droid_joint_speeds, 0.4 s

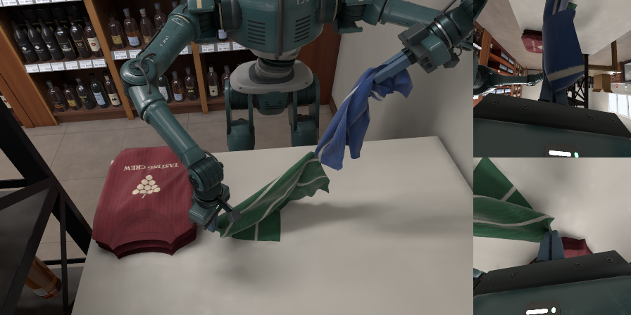R joints 85 30 -105 67 -90 74 -19, 567 -221 890, 0 -4 -100, 84 -54 3, 3. L joints 76 59 -46 102 -56 81 134, 440 171 1231, 7 -80 -59, 99 -2 13, 3. Torso joints 443. Base. Camera 1060 -131 1678, -68 -2 -73, 4 100 -6

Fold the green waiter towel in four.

[-0.02, -0.06, 0.00, -0.05, -0.01, -0.01, -0.15, 1.00, -0.24, 0.24, -0.06, 0.58, -0.23, -0.36, 0.08, 1.00, 0.000, 0.000, 0.000, -0.003]
